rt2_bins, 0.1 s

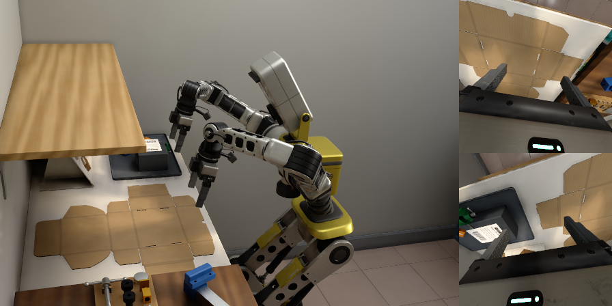R 427 -191 972, 26 0 -97, 0 100 0, 110. L 426 189 971, 26 0 -97, 0 100 0, 110. Base. Camera 733 1562 1779, -26 -87 -43, -97 25 7

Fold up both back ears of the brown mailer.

0 128 128 128 128 128 128 0 128 128 128 128 128 128 0 128 128 131
